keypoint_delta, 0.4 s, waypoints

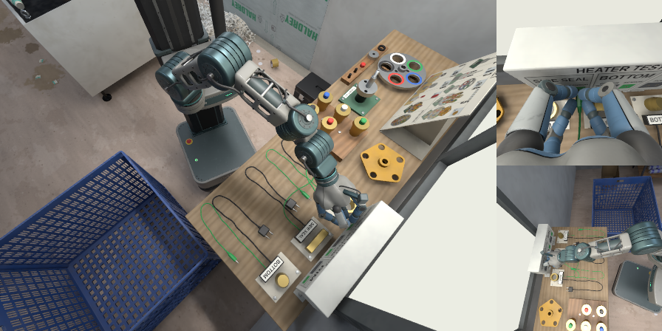R 269 680 113, 47 71 -53, -86 50 -9, 17, tips 0 -17 156, 11 0 154, 0 20 157, -19 0 157. Base. Camera 834, -2 92 39, 100 2 0

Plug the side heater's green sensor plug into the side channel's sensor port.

R499502500506493499499498497t500495501i510500502m500501499r499500499 B500500500
